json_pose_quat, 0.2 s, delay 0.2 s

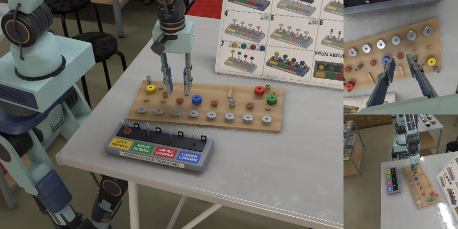R 448 70 70, 0 1 -100, -96 -27 0, 35. Base. Camera 1003 -885 870, -40 66 -63, 88 46 -8
{"arm": {"position": [0.448, 0.070, 0.070], "rotation": [0.002, -0.795, 0.606, 0.002], "gripper": 0.035}, "base": [0.000, 0.000, 0.000]}

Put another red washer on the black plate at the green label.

{"arm": {"position": [0.448, 0.070, 0.048]}}
